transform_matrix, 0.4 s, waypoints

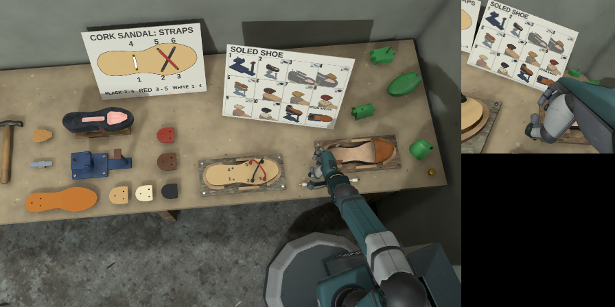R -1 -476 88, 28 -27 -92, -60 -80 5, 13, tips 18 28 106, 18 67 108, 6 44 75. Base. Camera 394 -233 1482, -10 -26 -96, -93 36 0
matrix: 0.746 -0.603 0.283 -0.001 -0.539 -0.796 -0.275 -0.476 0.391 0.052 -0.919 0.088; gripper: 0.013; thumb: 0.018 0.028 0.106; index: 0.018 0.067 0.108; middle: 0.006 0.044 0.075
base: 0.000 0.000 0.000

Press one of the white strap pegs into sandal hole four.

matrix: 0.780 -0.568 0.263 0.000 -0.538 -0.823 -0.181 -0.442 0.319 0.000 -0.948 0.041; index: 0.018 0.067 0.107
